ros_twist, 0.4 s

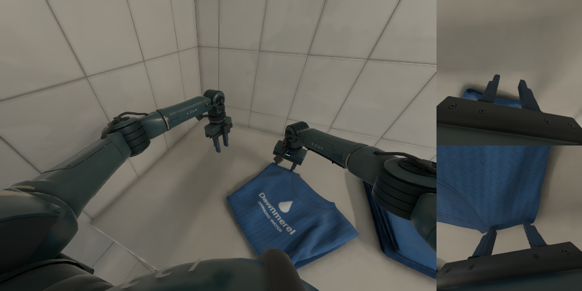R 646 -106 830, 18 -5 -98, 31 95 1, 56. L 600 167 907, -3 -17 -99, 91 -42 5, 40. Base. Head 18 40. Camera 110 26 1340, 73 24 -64, 31 -95 0

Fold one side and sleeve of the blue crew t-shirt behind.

right_twist: {linear: {x: -0.001, y: -0.004, z: -0.006}, angular: {x: 0.00, y: 0.00, z: 0.00}}
right_gripper: {position: 0.056}
left_twist: {linear: {x: 0.000, y: 0.000, z: 0.000}, angular: {x: 0.00, y: 0.00, z: 0.00}}
left_gripper: {position: 0.040}
cmd_vel: {linear: {x: 0.000, y: 0.000}, angular: {z: 0.000}}
head: {pan: 0.00, tilt: 0.00}
